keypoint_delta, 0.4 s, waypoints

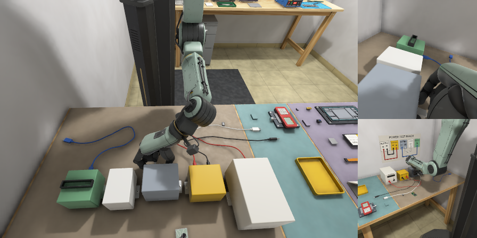R -70 538 231, -6 94 -32, -99 -2 11, 11, tips 22 34 129, 24 76 131, 8 53 80, -13 50 71. Base. Camera 564, 2 76 65, 100 -3 0

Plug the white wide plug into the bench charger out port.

R503495505504500500495500502t500498501i500501500m499500509r500499509 B500500500
